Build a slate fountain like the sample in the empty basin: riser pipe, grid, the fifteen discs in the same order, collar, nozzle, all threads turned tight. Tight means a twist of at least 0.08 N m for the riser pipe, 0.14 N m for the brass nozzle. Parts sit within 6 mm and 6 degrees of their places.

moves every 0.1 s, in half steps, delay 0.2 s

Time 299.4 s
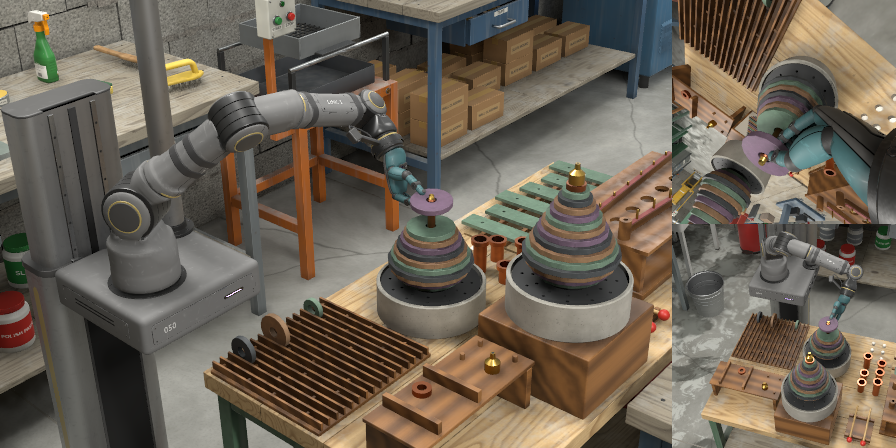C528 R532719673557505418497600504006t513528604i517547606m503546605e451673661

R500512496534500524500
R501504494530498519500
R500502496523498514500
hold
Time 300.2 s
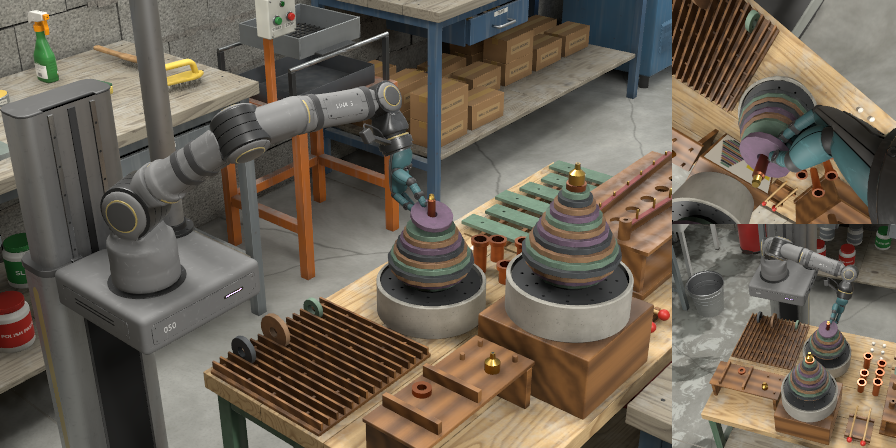C528 R532724673554538425478593531006t513528604i517546606m503547605e453676655

Rt500510497i500493497m500497498
R498498498t501500500i500499500m500499500
R498496498t500499500i500501500m500501500
Rt500498500i500501500m500501500
R498494500t500498500i500502500m500502500
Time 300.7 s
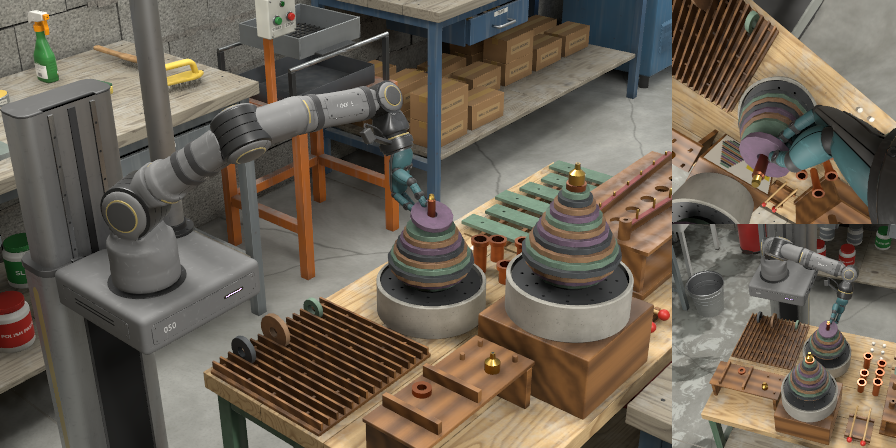C528 R532724673553538424478592531007t513528604i517547606m503547605e453676655

R496494502t500497500i500502500m500502500
R491492509t500493500i500510499m500510499
R484490518t500491500i500514498m501512498
R481490526t500494500i501510499m501510499
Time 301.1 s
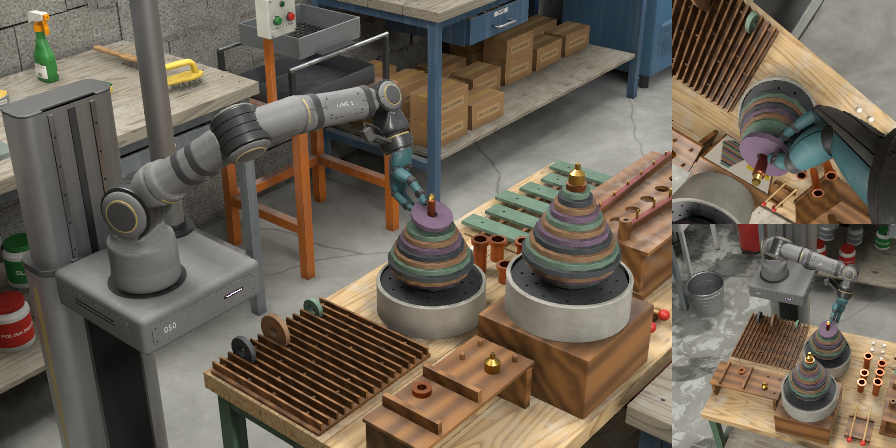C528 R532723673553538425478592531013t513525605i517550606m503550606e453676655

R479488528500502500500m500504500
R481478526500508500500i501500501
R480468522502518500500i500499500
R473466509508530505500m500499500
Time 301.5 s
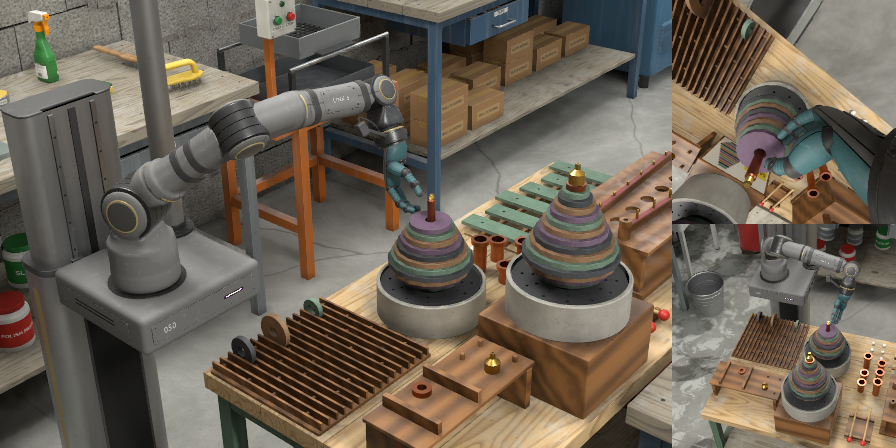C528 R529722677553538424478592531031t513518605i517562605m504562605e452674657

R459474492517540508500i500499500
R441494468529546513500e486492462
R427514448539550514500e471486429
R418528435545550513500e453482407
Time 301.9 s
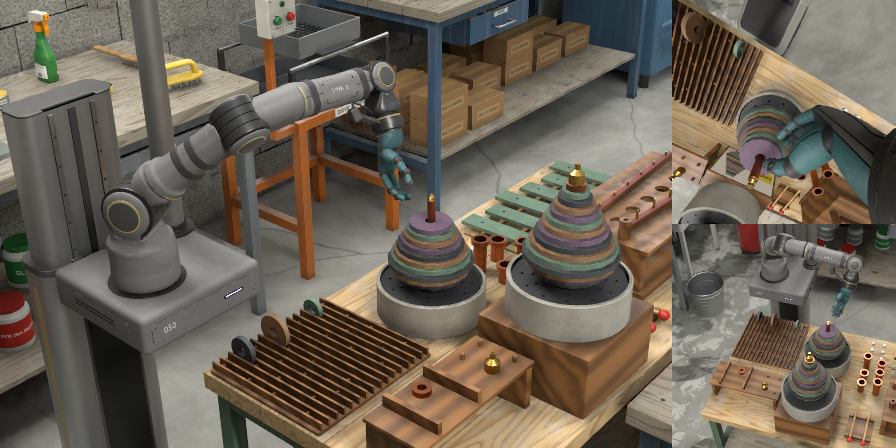C528 R524717680540542419481591538031t513517605i518561605m503561605e452674660

R413534431547552511500e436478399
R411536430550552507500e420478395
R411536428550552503500e406482398
R411538428550552499500e390490400
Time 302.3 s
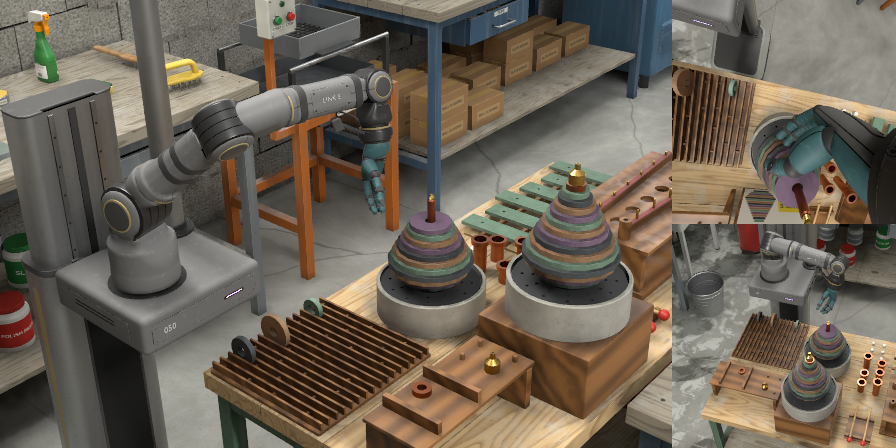C528 R510721670513564424491577563031t513517605i518561605m503561605e445670645

R409538426551552495500e377500405
R409538428551552491500e363510409
R407538428549552489500e352522418
R407538428548550485500e340538431
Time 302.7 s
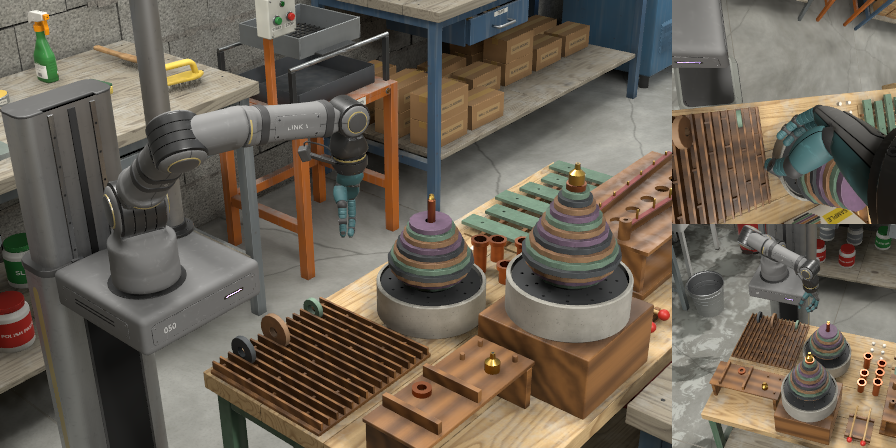C528 R494729659492584446513555583031t513517605i518561605m503561605e427668628

R407538428546550481500
R409538430542550478500
R412540433539548476500
R429550446530540479500
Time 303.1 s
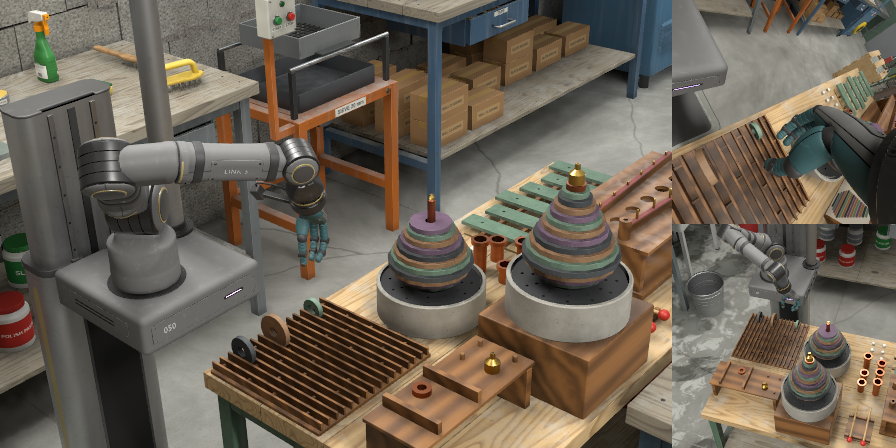C528 R478736647489596476543526586031t513517605i518561605m503561605e399674615

R448560460522528484500
R470564477511516491500
R485558488504508496500
R494538495
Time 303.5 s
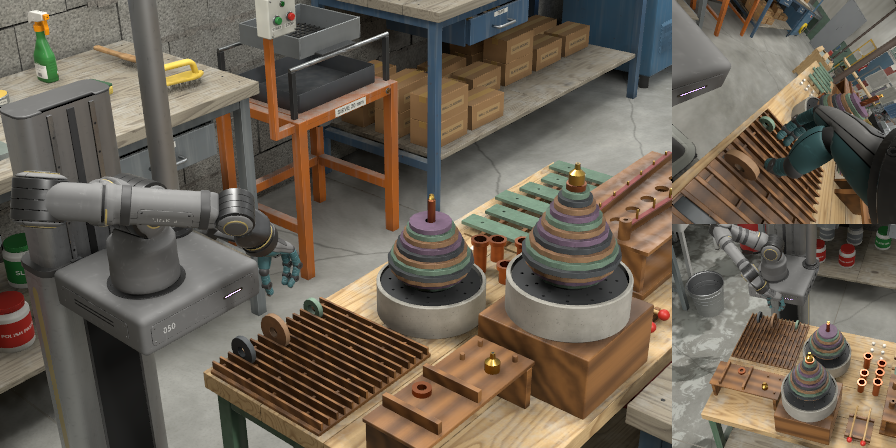C528 R465745638499600498566503575031t513517605i518561605m503561605e373685614

R498518498
hold
hold
hold
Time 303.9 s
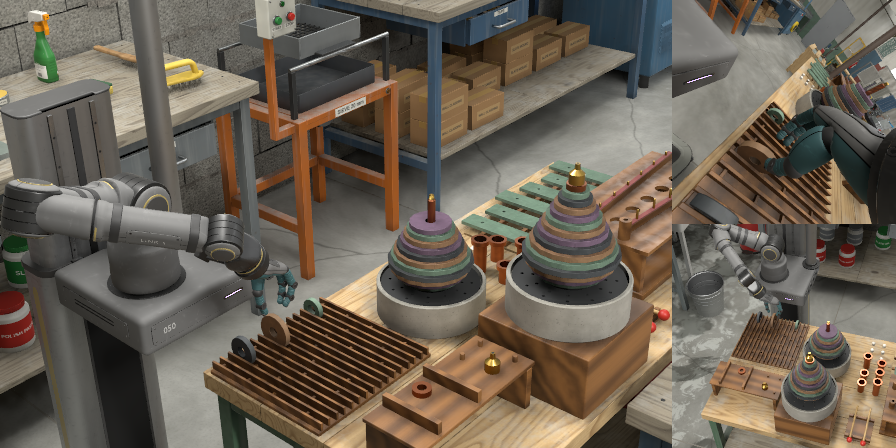C528 R463752637500600500568500573031t513517605i518561605m503561605e371688614

hold
hold
R502500500
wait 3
R502516498t500503500i500497500m500498500
R502530498t500505500i500495500m500495500
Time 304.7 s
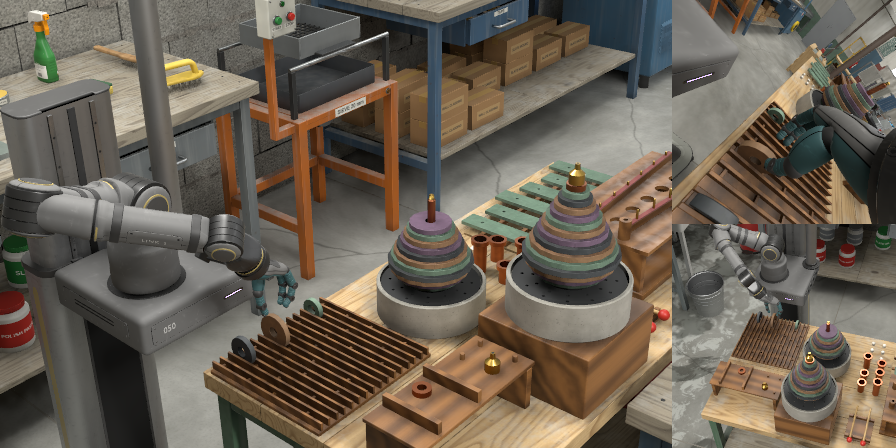C528 R463752637500600500568500573031t513517605i518561605m503561605e371688614

R502540498t500505500i500495500
R500538500t500505500i500494500m500495500
R500526500t500505500i500494500m500495500
Rt500504500i500494500m500495500
